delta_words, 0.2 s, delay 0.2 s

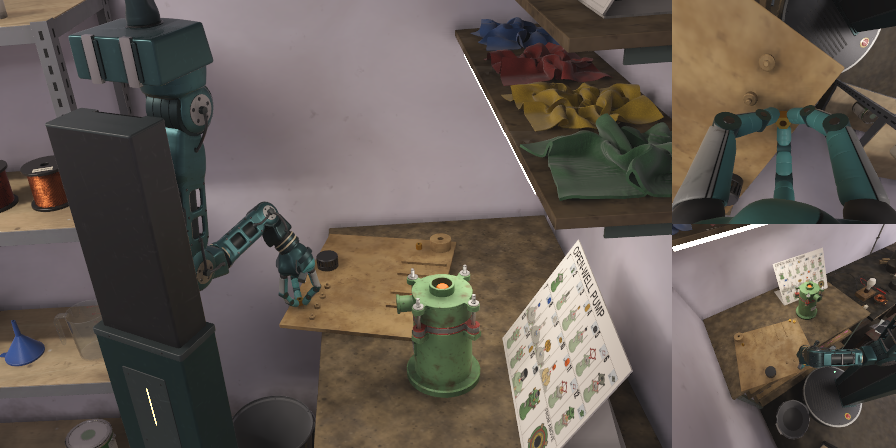R -177 1010 1491, -1 100 0, -96 -1 26, 11, tips 0 -15 151, 11 7 150, -12 7 150. Base. Camera 1041, -4 47 88, 100 8 0

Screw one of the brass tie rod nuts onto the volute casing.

R right 20 up 64 near 16 cw 2 close 11t500507497i491495495m509495495 B500500500
